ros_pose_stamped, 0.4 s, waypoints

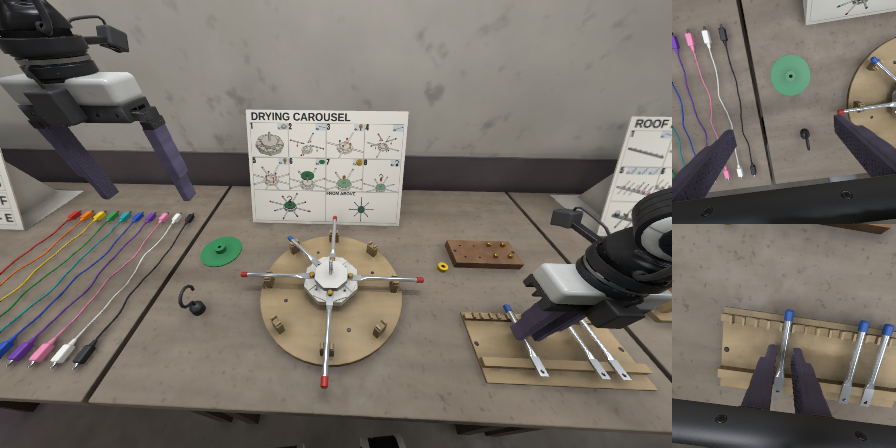R 285 -356 819, 0 0 -100, -12 -99 0, 19. L 492 289 1008, 0 0 -100, -11 -99 0, 128. Base. Camera 153 -6 1227, 73 -6 -68, -8 -100 0
right_pose: {position: {x: 0.2847, y: -0.3563, z: 0.8189}, orientation: {x: -0.998, y: 0.059, z: -0.001, w: 0.002}}
right_gripper: {position: 0.0194}
left_pose: {position: {x: 0.4921, y: 0.2893, z: 1.0078}, orientation: {x: 0.998, y: -0.056, z: -0.001, w: 0.000}}
left_gripper: {position: 0.1280}
base: {forward: 0.0000, left: 0.0000, turn_left: 0.000}

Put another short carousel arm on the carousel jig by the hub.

right_pose: {position: {x: 0.2866, y: -0.3553, z: 0.8063}, orientation: {x: -0.998, y: 0.060, z: -0.002, w: 0.002}}
left_pose: {position: {x: 0.4920, y: 0.2892, z: 1.0079}, orientation: {x: 0.998, y: -0.057, z: -0.001, w: 0.000}}
